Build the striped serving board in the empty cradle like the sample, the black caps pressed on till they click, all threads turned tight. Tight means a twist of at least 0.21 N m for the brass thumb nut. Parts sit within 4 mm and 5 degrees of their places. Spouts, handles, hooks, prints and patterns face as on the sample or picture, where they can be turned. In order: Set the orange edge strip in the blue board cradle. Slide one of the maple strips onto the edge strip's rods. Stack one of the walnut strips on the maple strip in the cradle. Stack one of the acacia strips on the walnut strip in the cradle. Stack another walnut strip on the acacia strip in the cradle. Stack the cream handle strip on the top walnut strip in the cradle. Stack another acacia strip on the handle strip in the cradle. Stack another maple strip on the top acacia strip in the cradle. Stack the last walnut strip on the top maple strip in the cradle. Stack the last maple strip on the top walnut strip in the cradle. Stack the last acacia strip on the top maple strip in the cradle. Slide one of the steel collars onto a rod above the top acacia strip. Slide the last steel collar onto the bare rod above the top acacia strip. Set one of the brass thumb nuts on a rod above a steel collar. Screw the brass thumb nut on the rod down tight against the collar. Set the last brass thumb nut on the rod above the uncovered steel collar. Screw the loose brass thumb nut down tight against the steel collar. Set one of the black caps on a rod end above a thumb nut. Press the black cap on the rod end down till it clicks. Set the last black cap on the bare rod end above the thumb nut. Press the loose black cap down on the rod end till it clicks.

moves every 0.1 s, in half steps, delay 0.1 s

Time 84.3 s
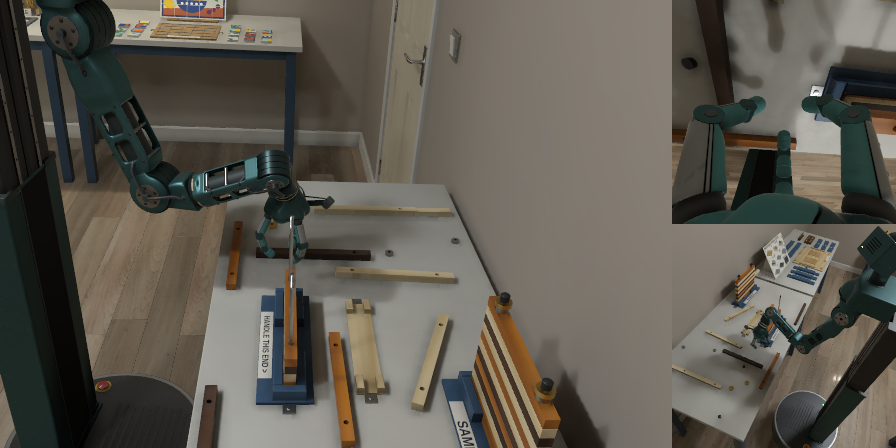C530 R481697559500600500468500405050t500466652i528516652m472516652e414659554

R556480573500466500500
R556482577502464500500
R547492566502470500500
R537502550502476500500
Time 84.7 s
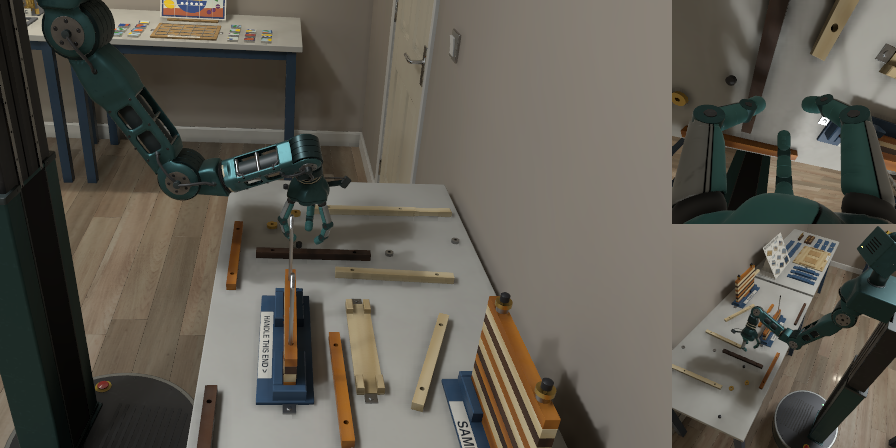C530 R493693574500600500492500400050t500466652i528516652m472516652e427652558

R523520532500484500500
R514534519500492500500
R505534508
R502526502
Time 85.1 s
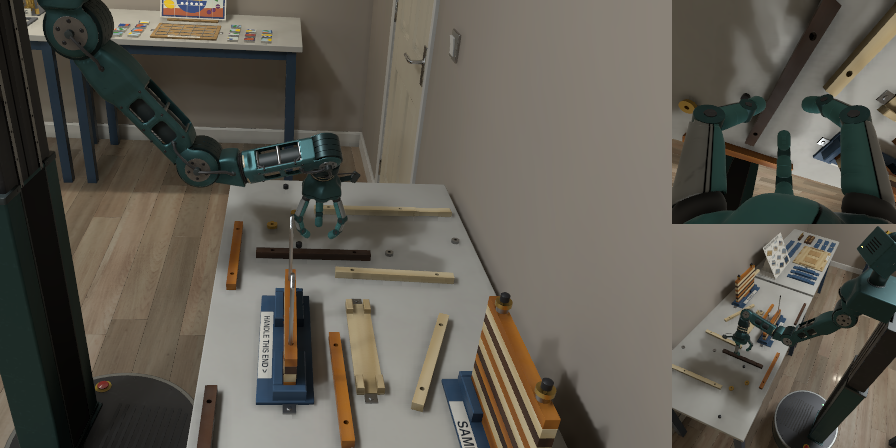C530 R499697582499600500504500400049t500466652i528516652m472516652e434647562

R500514498
R500504498
hold
hold
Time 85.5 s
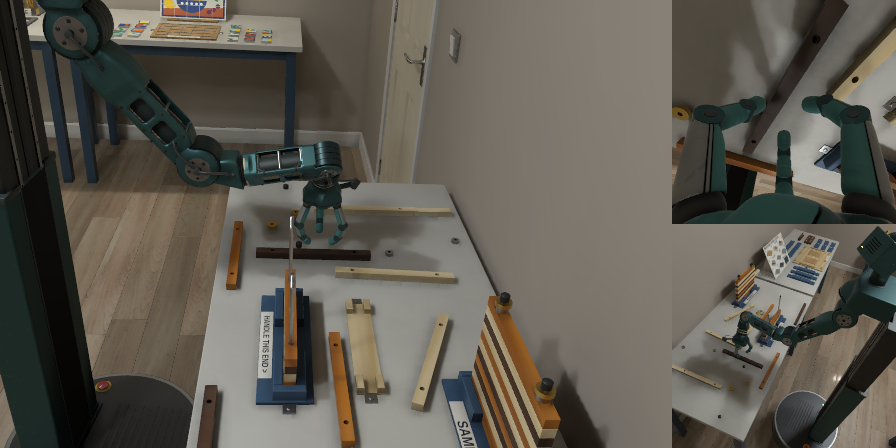C530 R499701582500600500504500400050t500466652i528516652m472516652e434647562

R500512500
R498526500
R498536500
R500540500500498498500
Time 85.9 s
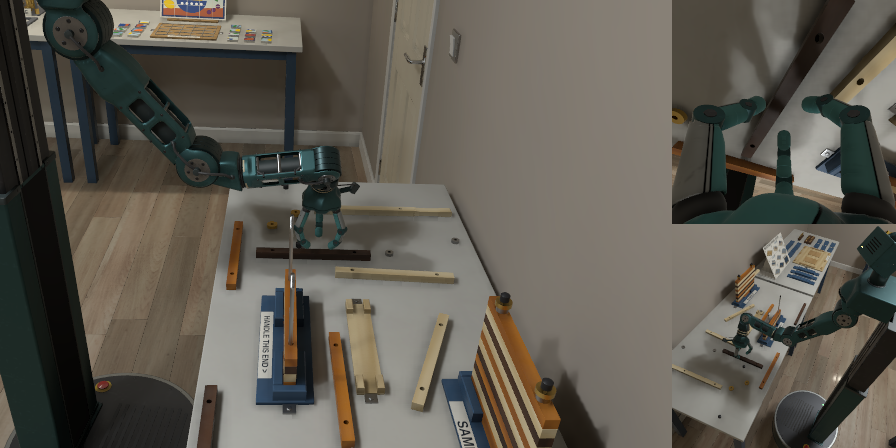C530 R499705582500600500504500400050t500466652i528516652m472516652e434647562

R500534500
R500526500
R500520500
R500514500
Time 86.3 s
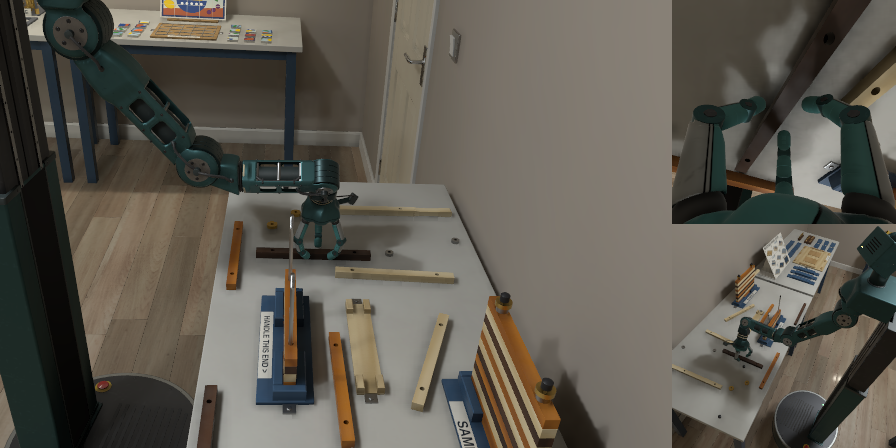C530 R499712582500600500505500400049t500466652i528516652m472516652e434647562

R500508500
hold
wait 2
Rt500505500i496498500m504498500
Rt500511500i491495500m509495500
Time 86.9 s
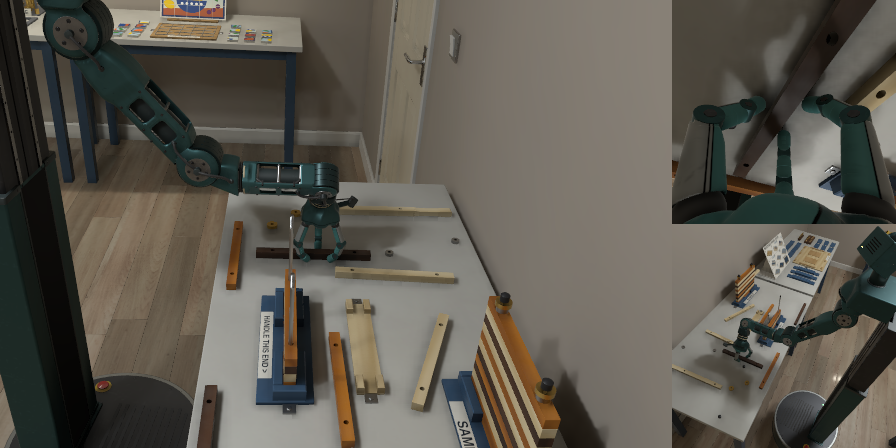C530 R499713582500600500505500400048t500467652i528516652m472516652e434647562

Rt500511500i490494500m510494500
Rt500512500i490494500m510494500
Rt500501499i499499499m501499499
Rt500506497i493496496m506496496
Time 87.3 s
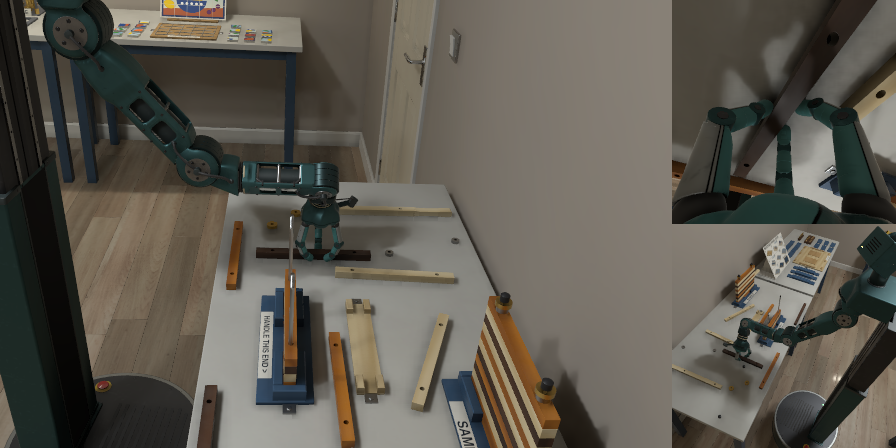C530 R499713582500600500505500400030t500476653i520512653m480512653e434647562

Rt500511494i487492492m513492492
Rt500515493i485491491m515491491
R500490500t500516493i485491492m515491492
R500474500
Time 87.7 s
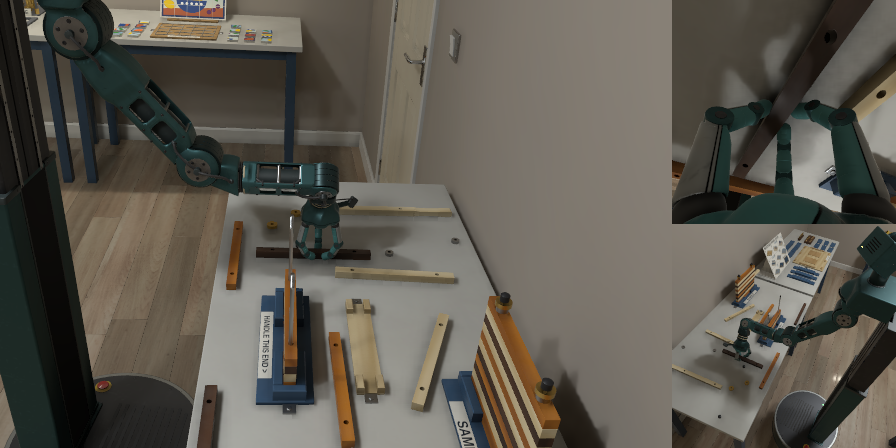C530 R499713582500600500505500400022t500475652i515508649m485508649e434647562

R499454492500506500500i488493494m512493494
R500432478502514500500
R502418458502524500500
R503412433500536500500
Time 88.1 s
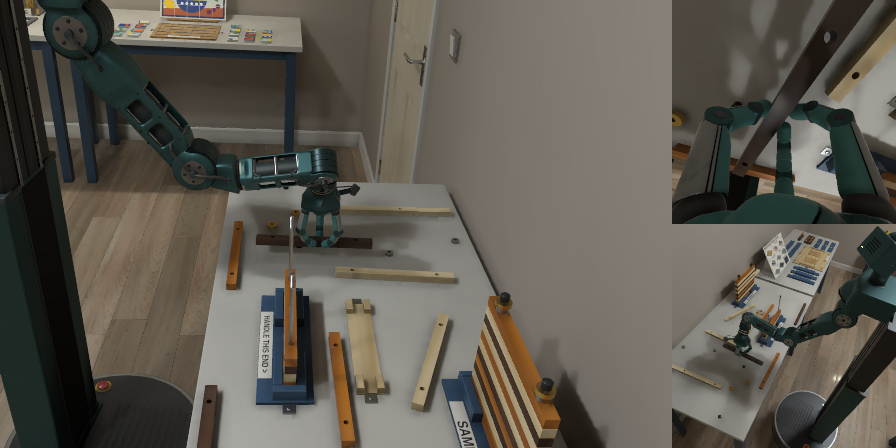C530 R499701579501600501498501400021t500475653i514508649m487508649e432648561

R504410419500544500500
R503412415500548500500
R503416413500550500500
R503416411500550498500
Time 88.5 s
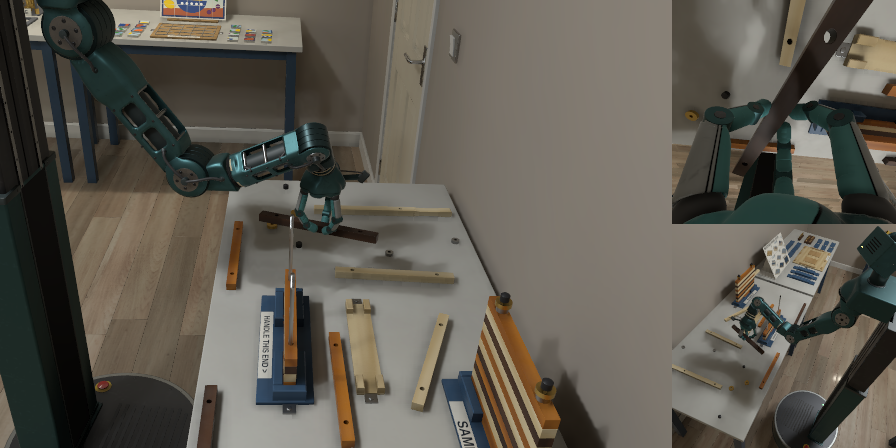C530 R500682561502600501464501407021t500475653i513508649m487508649e431649554

R501416409502550498500
R501418409502552500500
R496422406502554500500
R492424402502554496500
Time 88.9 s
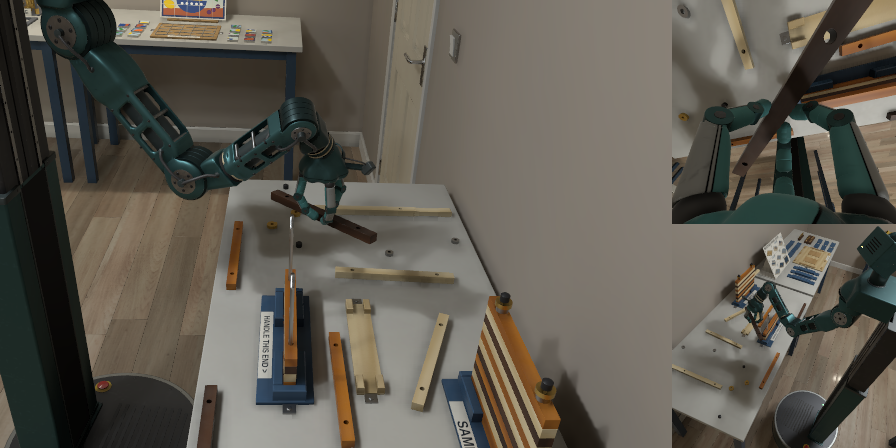C530 R499661538504600501427503431021t500475653i513508649m487508649e435644542

R484430401503554494500
R473440396505554489500
R462450399505550489500
R452460404505546491500
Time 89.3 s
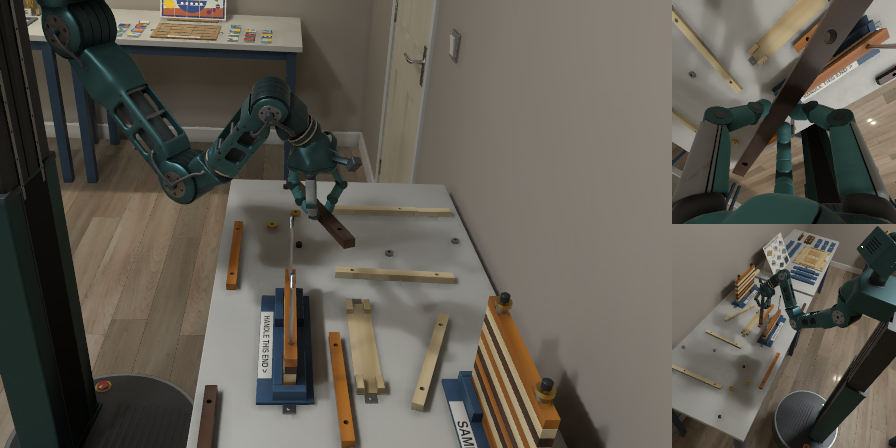C530 R495649518511599502408511462021t500475653i513508649m487508649e434642533

R449468415504538496500
R451478431502530502500
R459494450501522508500
R470514467499514512500
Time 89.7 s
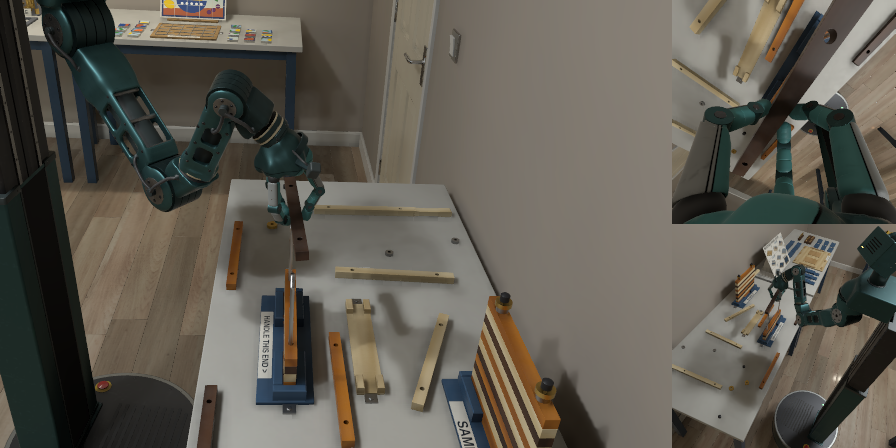C530 R483643500512599502401512490021t500475653i513508649m487508649e428641522

R482524480497508512500
R493526493497502508500
R500520498498500504500
R500510500
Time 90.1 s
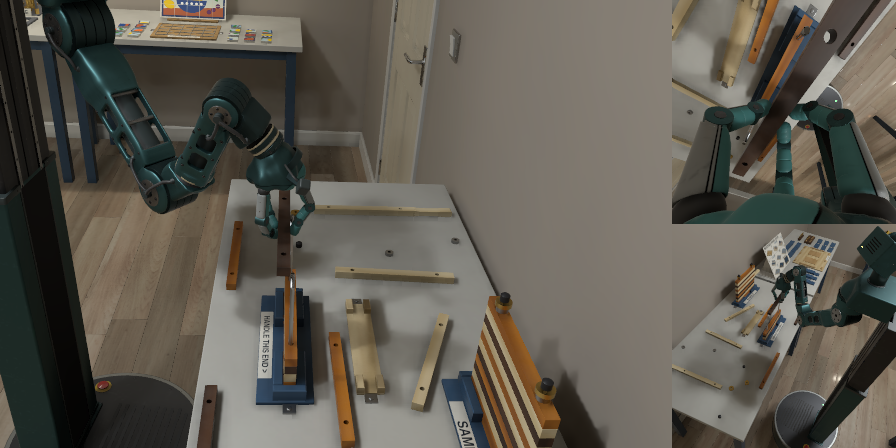C530 R480648497506600501400506493021t500475653i513508649m487508649e427642522

hold
hold
hold
R504502502
R510504503502500498500
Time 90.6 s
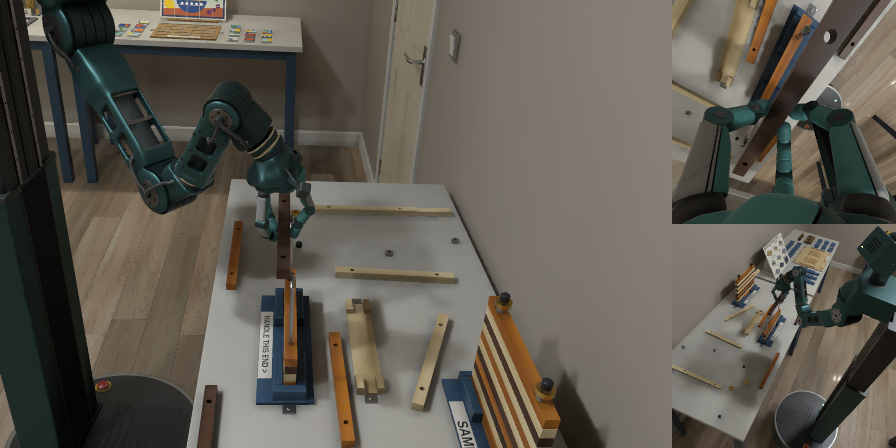C530 R480649497505600500400505493021t500475653i513508649m487508649e427642523

R510504503
R510504501
R510504501502500498500
R510502501
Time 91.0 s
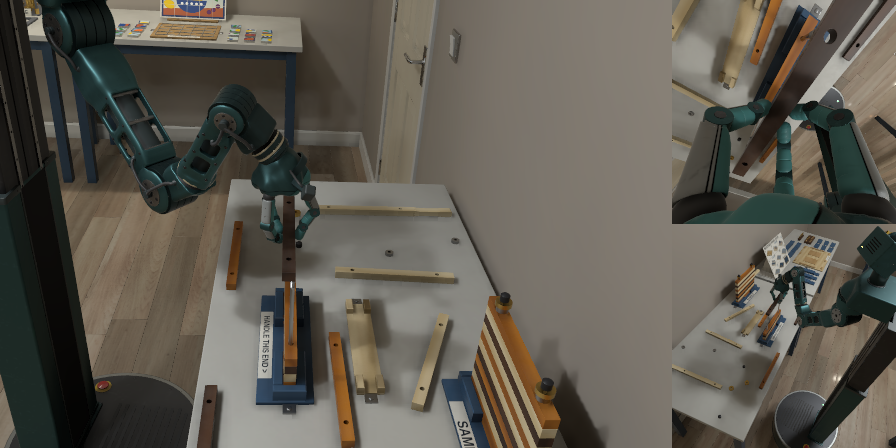C530 R483650498506600501400506493021t500475653i513508649m487508649e427642523

R508504499
R504506500
R500508500
R500510500
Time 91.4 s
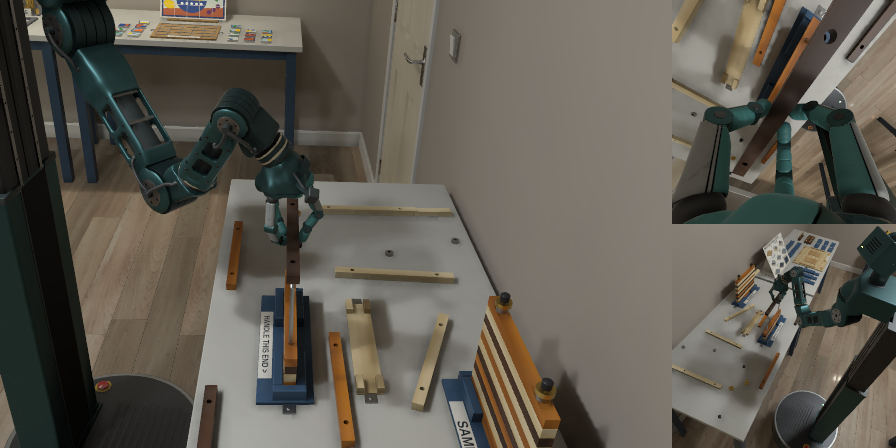C530 R484651498507600502400507494021t500475653i513508649m487508649e427642523

R500510500
R500510500
R498510500
R498510502
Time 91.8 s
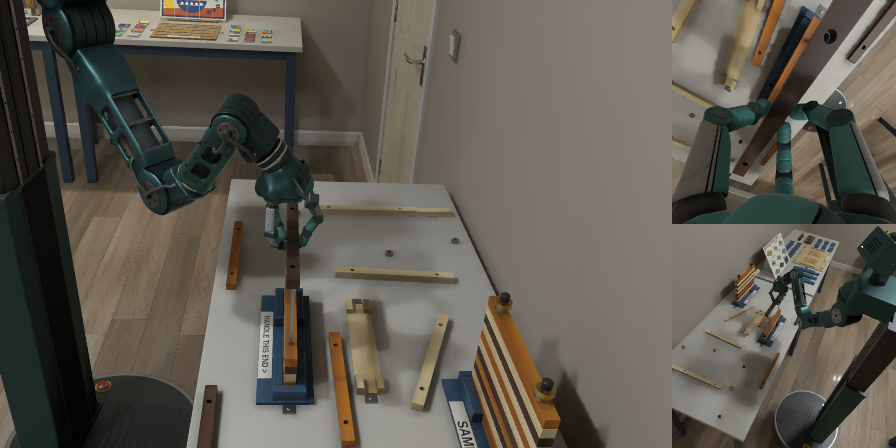C530 R484653498507600502400507494021t500475653i513508649m487508649e426644524

R500508500
R500504500
hold
hold
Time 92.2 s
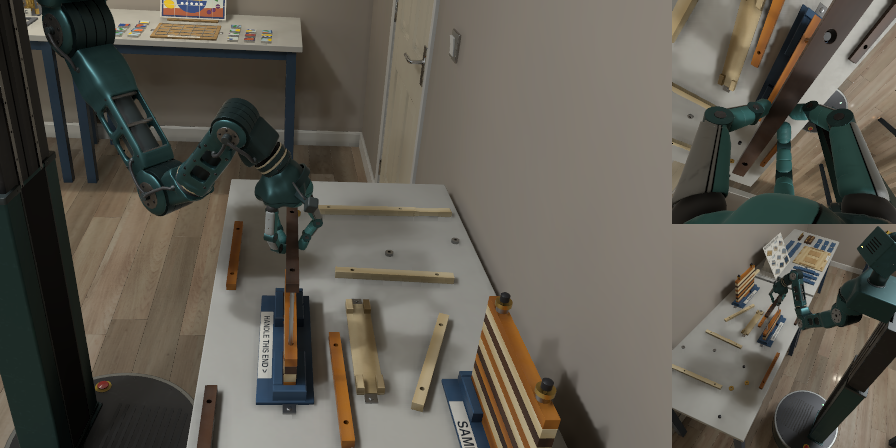C530 R484655498507600502400507494021t500475653i513508649m487508649e425645525

R500514500
R500532500
R500552500
R500568502
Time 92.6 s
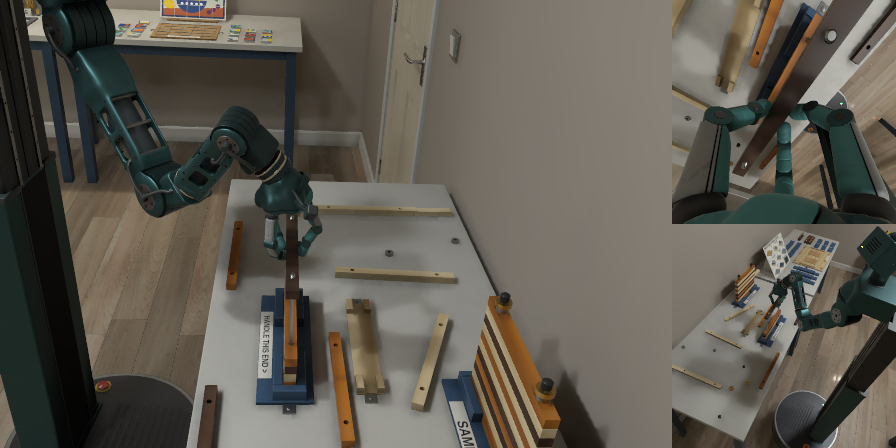C530 R484660498507600502400507494021t500475653i513508649m487508649e424646526

R500582502
R500586500
R500580500500500498500
R500568500
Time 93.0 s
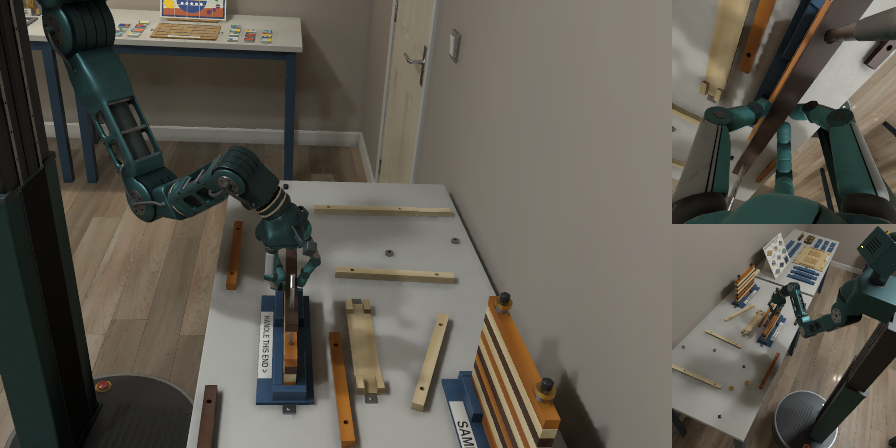C530 R484678498507600502400507494021t500475653i513508649m487508649e418652531

R500554500
R500540500
R500528500
R498518500
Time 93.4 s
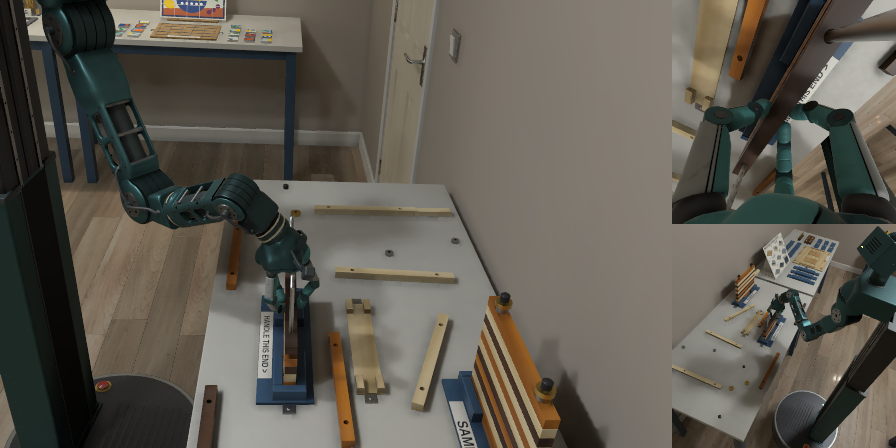C530 R484689498508600502401508493021t500475653i513508649m487508649e414655534

R498508500
R500502500
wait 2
Rt500515493i492495495m508495495
Rt500505497i502501500m498501500
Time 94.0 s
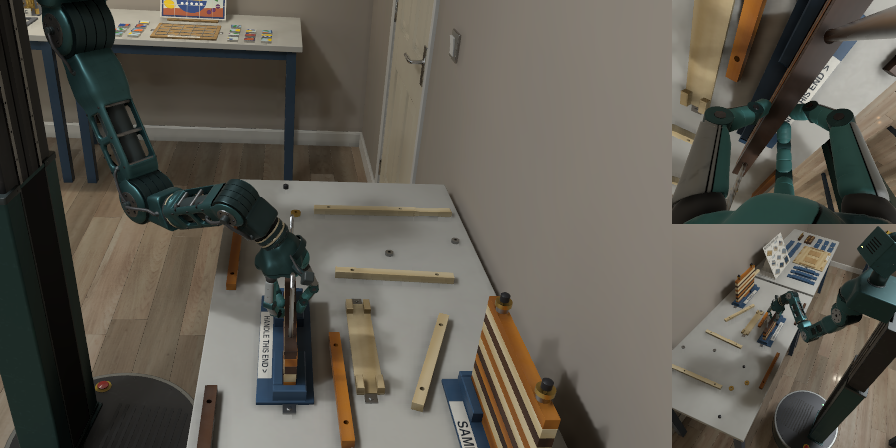C530 R484691498508600502401508494021t500474653i513508649m487508649e413655534

Rt500494499i514508503m486508503
Rt500490500i518510504m482510504
Rt500489500i518510503m482510503
Rt500494501i509505501m491505501
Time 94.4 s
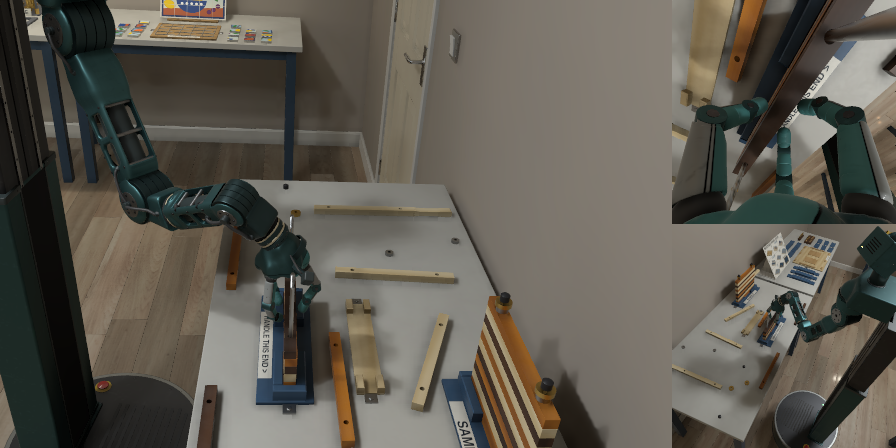C530 R484691498508600502401508494046t500467652i526515652m474515652e413655534

Ri503502500m497502500
hold
R500490500
R500474500
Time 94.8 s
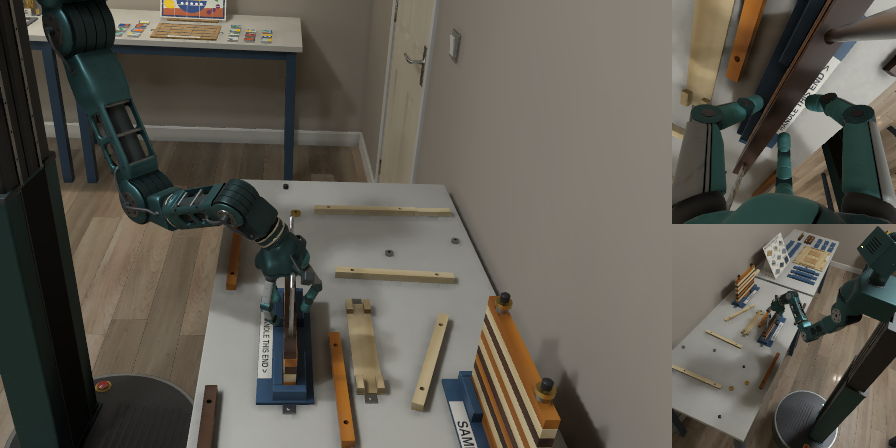C530 R484690498508600502401508493057t500463653i532519652m468519653e413655534

R504462502500498500500
R511458505500496502500
R527466511498488502500
R550484519496478504500
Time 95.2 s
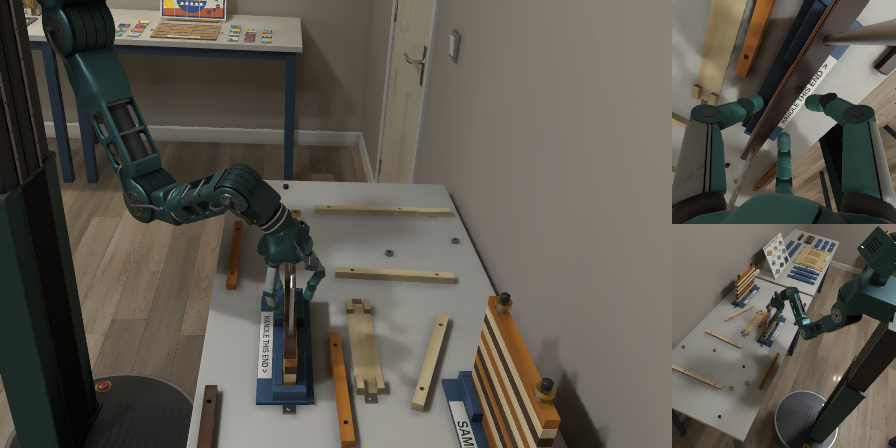C530 R486682498507600502401507491057t500463653i532519652m468518653e416654532

R571502525497468506500
R583514528497462506500
R577516524499462506500
R560514518498468504500
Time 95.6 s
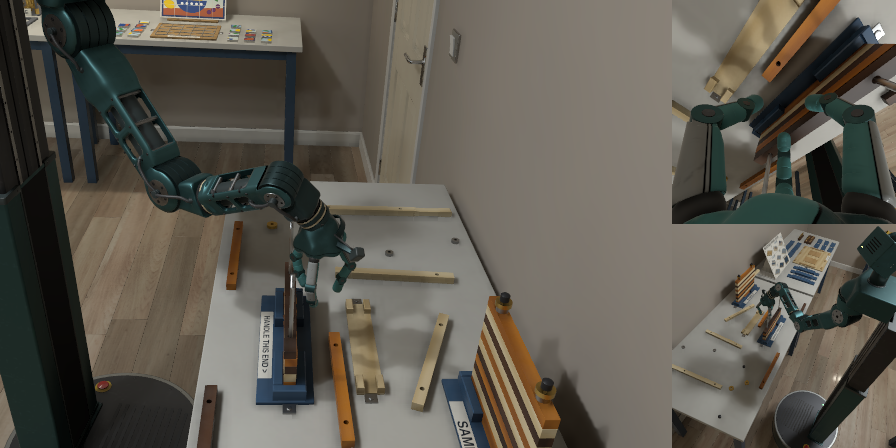C530 R503684504501600501407501463057t500463653i532519652m468518653e431642530

R541510512498478500500
R523506510500486500500
R513502505
R506502501500498500500
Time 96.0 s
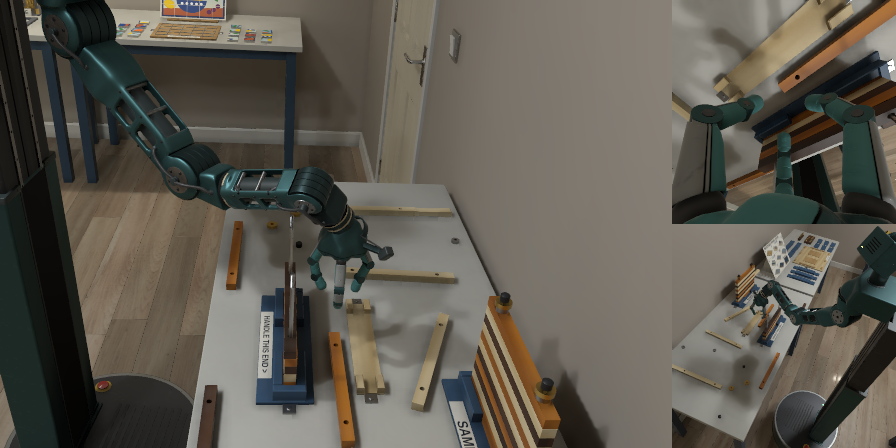C530 R510685506500600500412500452057t500463653i532519652m468518653e437637529

hold
hold
hold
B501500503
B505500511
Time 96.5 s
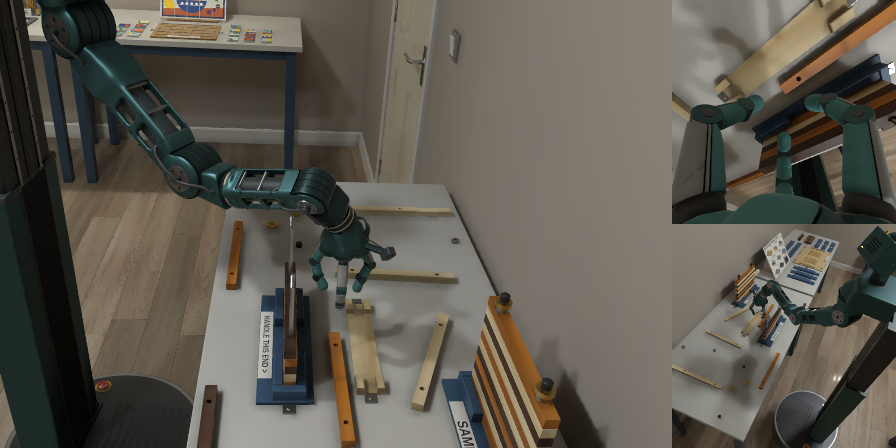C530 R510686506500600500412500452057t500463653i532519652m468518653e438637529

R500500500 B511500523
B516501536
R504502504 B521501548
R505502506 B525501556
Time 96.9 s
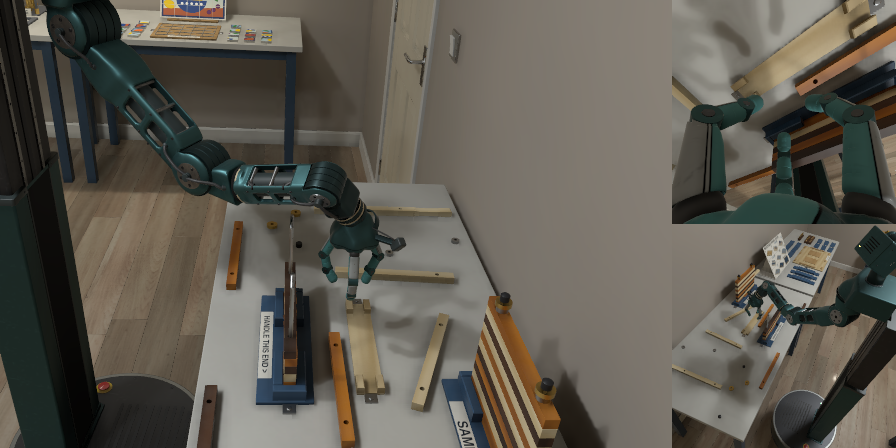C530 R517685516500600501416500446057t500463653i532519652m468518653e443637534

B528502563
B530502569
B533502572
R500500502 B534502574
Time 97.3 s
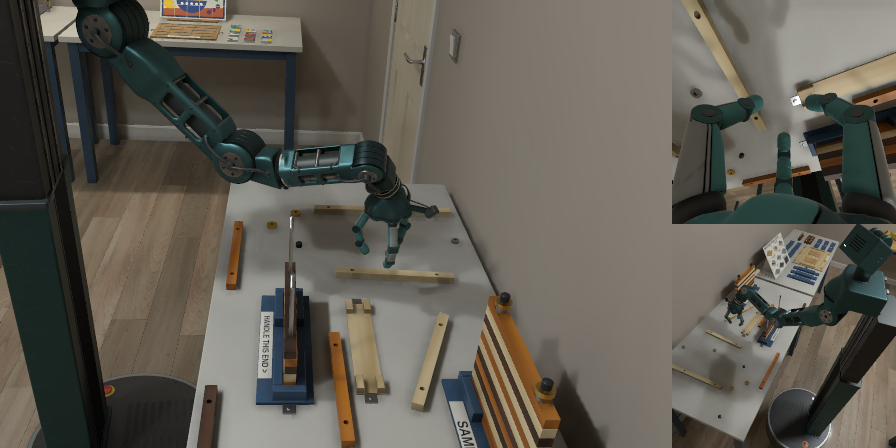C530 R537685552500600500429500429057t500463653i532519652m468518653e463637556

B534503576
B532502574
B531502568
B528502562
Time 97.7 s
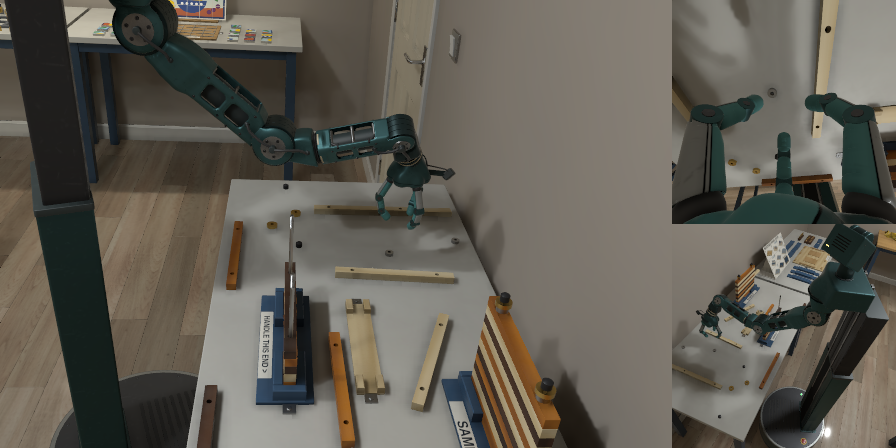C530 R550686594499600500447500415057t500463653i532519652m468518653e476637580

B524502555
B520501544
R498498496 B516501533
B510501523
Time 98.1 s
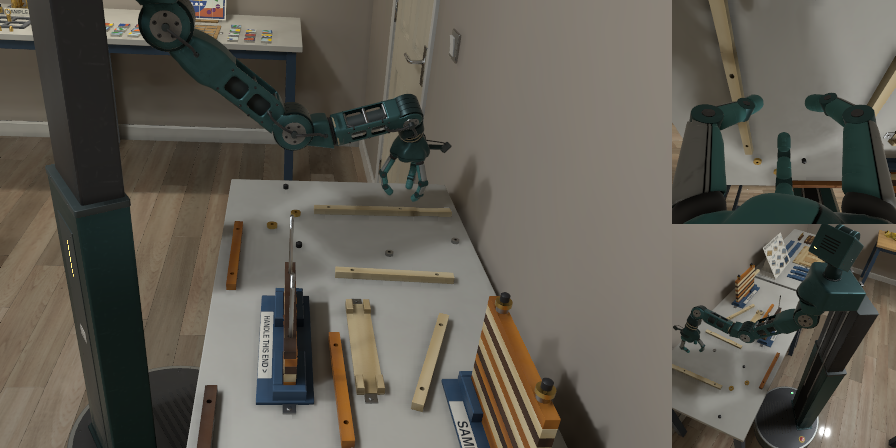C530 R552686621499600500460500408057t500463653i532519652m468518653e481637594

R500498496 B505501512
hold
R500498496
hold
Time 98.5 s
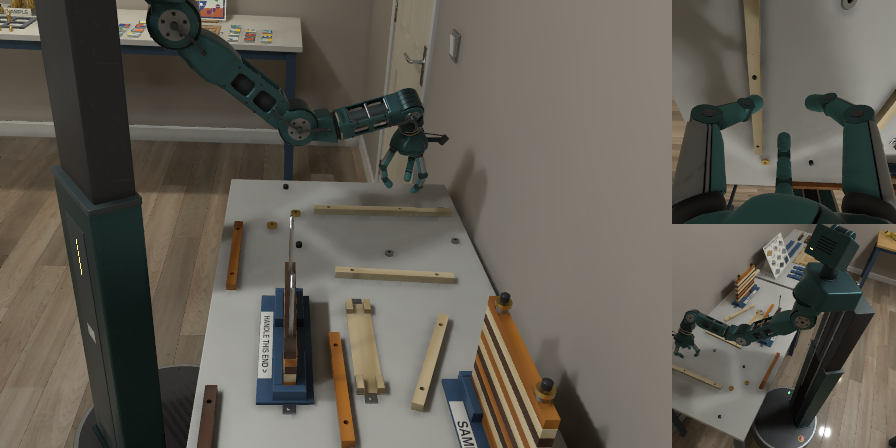C530 R552686629499600500464500407057t500463653i532519652m468518653e482637599

R500500500
hold
hold
hold
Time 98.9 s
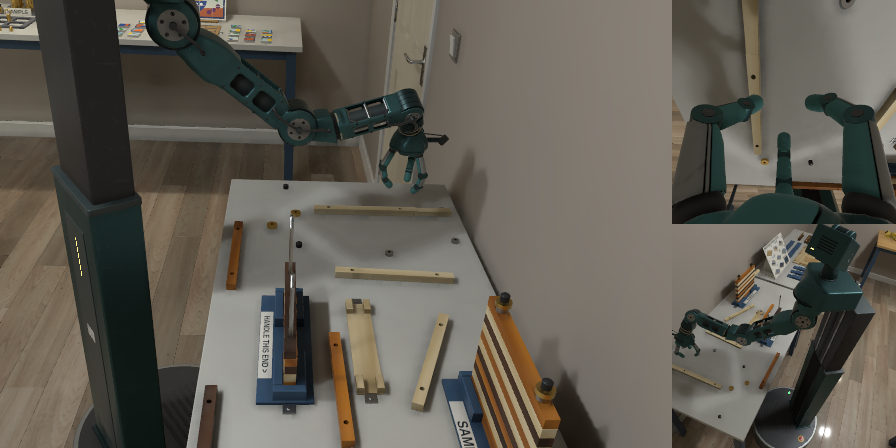C530 R552685629500600500464500407057t500463653i532519652m468518653e482637599

hold
R489504507500492500500 B500500500
R476510519500482500500
R461516532500472500500
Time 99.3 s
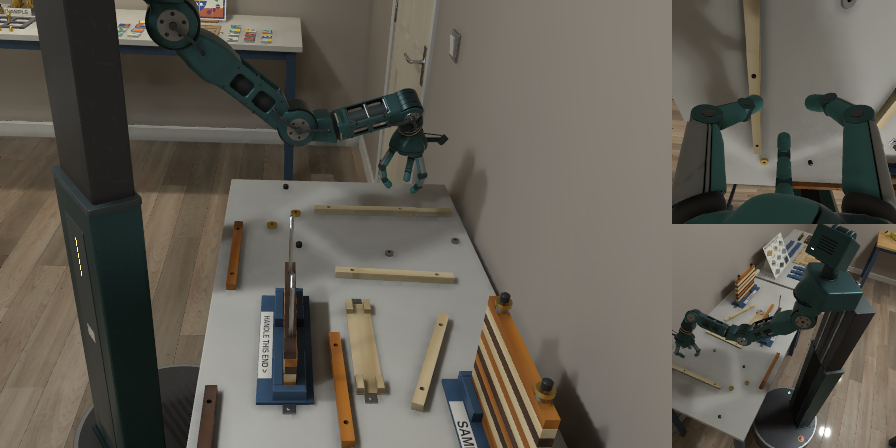C530 R550686630499600500468500405057t500463653i532519652m468518653e481638600

R448518541500462500500
R444524542500460500500
R448530539500462500500
R463538528500472500500
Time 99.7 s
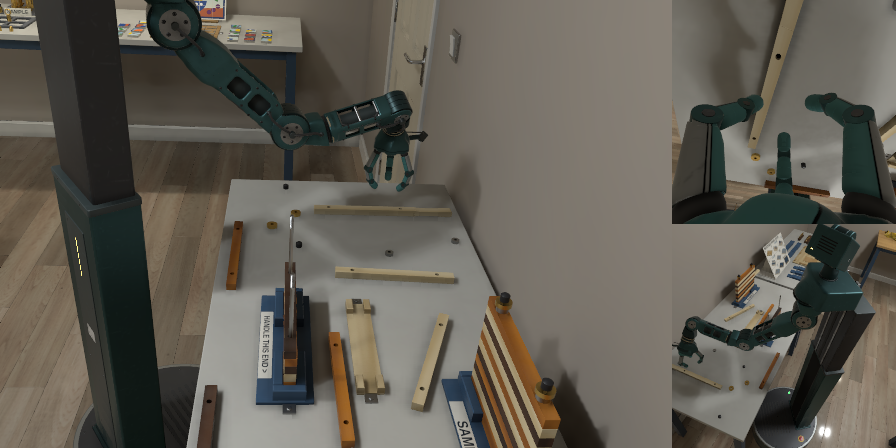C530 R541690638500600500492500400057t500463653i532519652m468518653e477641602

R478542516502484500500
R489536507502492500500
R496528502500498500500
R500516500
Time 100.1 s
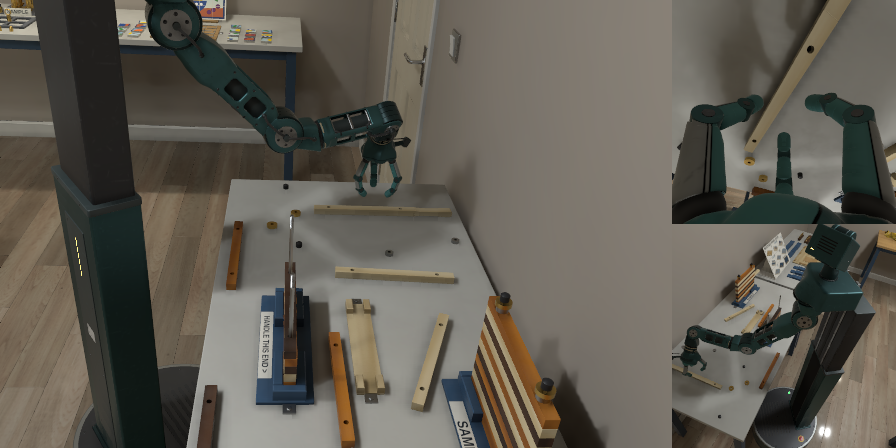C530 R535699642500600500507500400057t500463653i532519652m468518653e473644604

hold
hold
R502512498
R502526498
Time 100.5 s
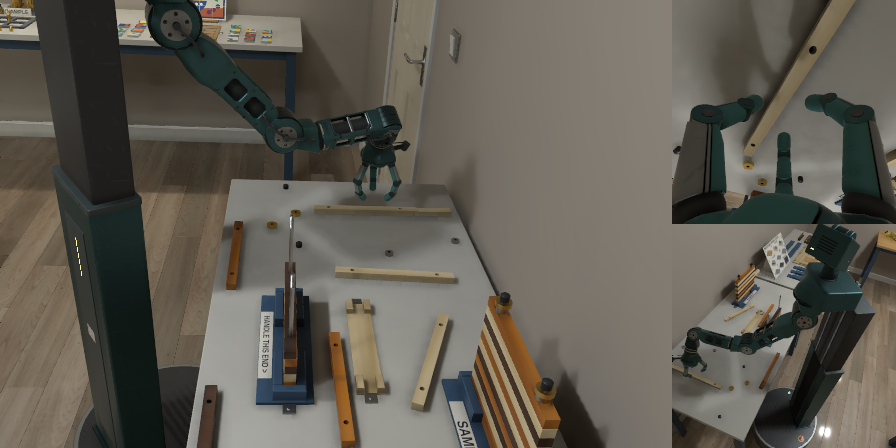C530 R535700642500600500507500400057t500463653i532519652m468518653e473644604

R500536498
R500538500
R500534500
R500526500
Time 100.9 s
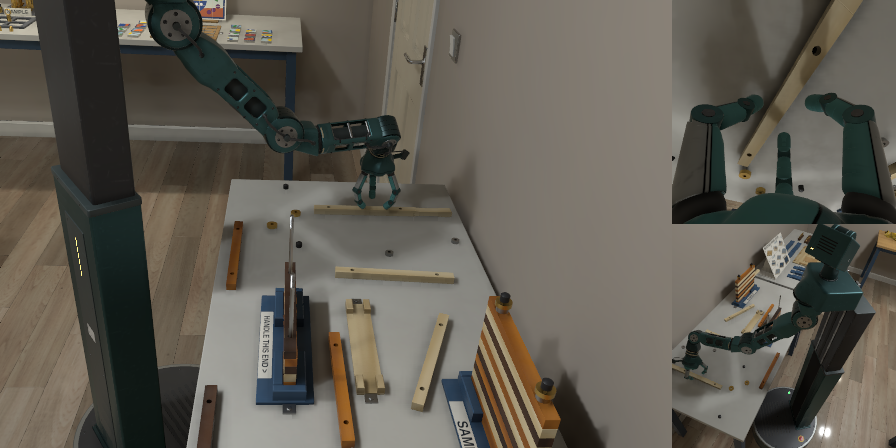C530 R535709642500600500507500400057t500463653i532519652m468518653e474643604

R500520500
R500514500
R500508500
hold
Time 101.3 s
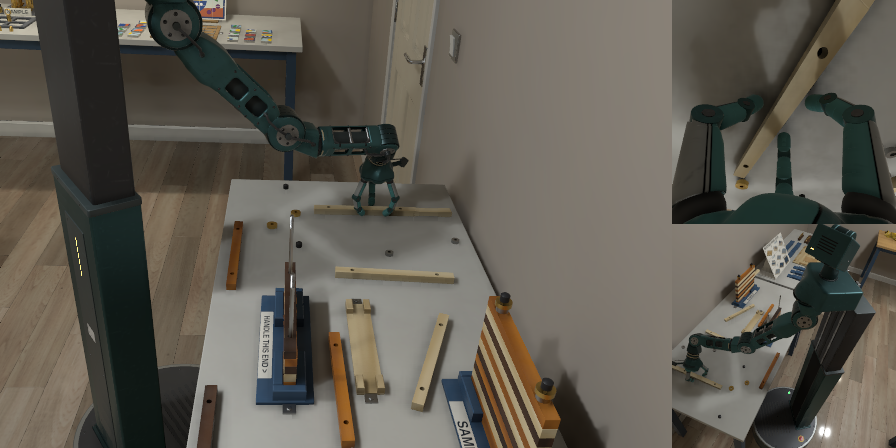C530 R535712642500600500506500400057t500463653i532519652m468518653e474643604

hold
Rt500512500i497498500m503498500
Rt500509504
Rt500509503
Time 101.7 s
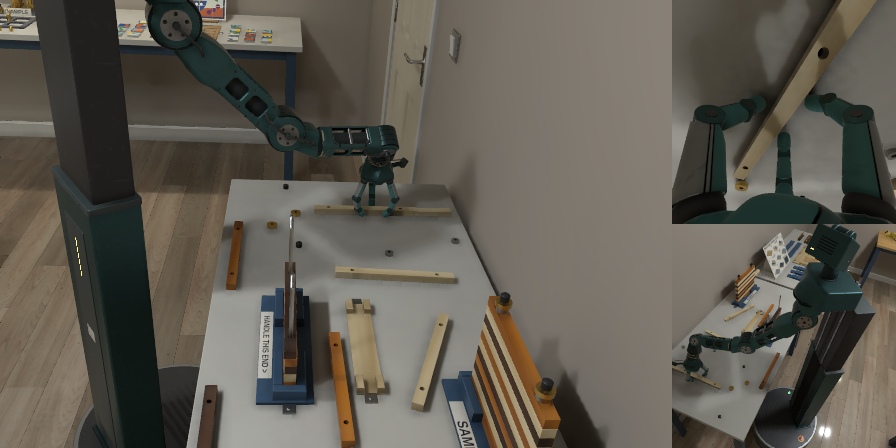C530 R535713642500600500507500400051t500469653i531518652m469518653e474643604

Rt500513500
Rt500518497
Rt500517496
Rt500518495m501499500
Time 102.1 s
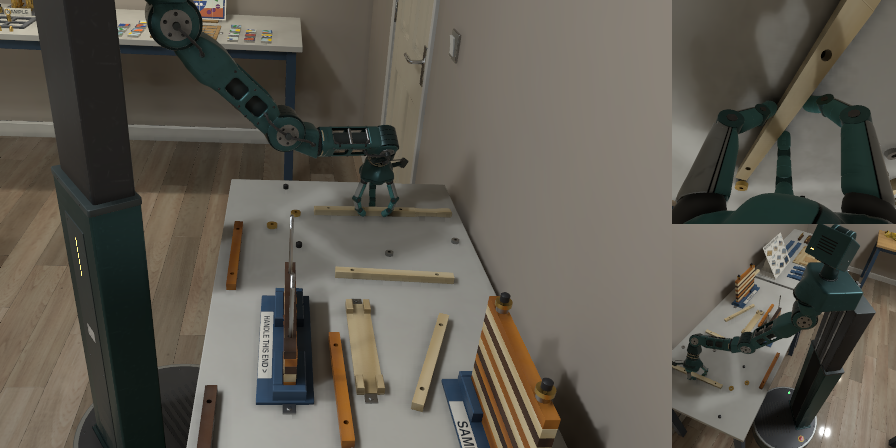C530 R535713642500600500507500400041t500482655i529517652m470517653e474643604

Rt500520493i498499500m502499500
Rt500522491i497498500m504498500
Rt500526486i495497499m505497499
Rt500529483i494497499m507496498
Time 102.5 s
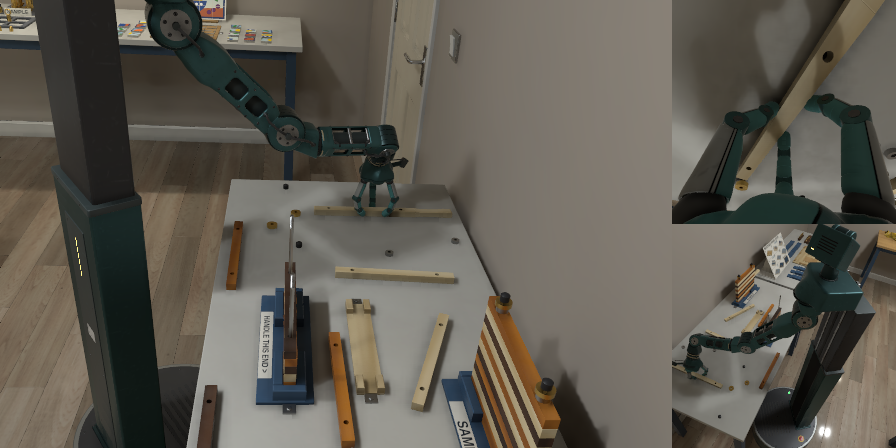C530 R535713642500600500507500400040t500485656i530517653m470517653e474643604

Ri493496498m508495497
R500498500
R500484500
R500466500
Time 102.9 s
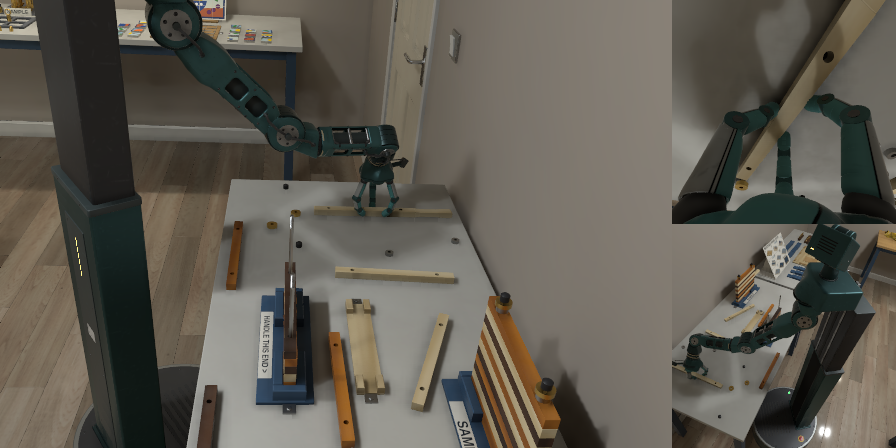C530 R535711642500600500507500400040t500485656i530517653m470517653e474643604

R499452492500504500500
R494448479500506500500
R485458453500510500500
R479470430500516502500
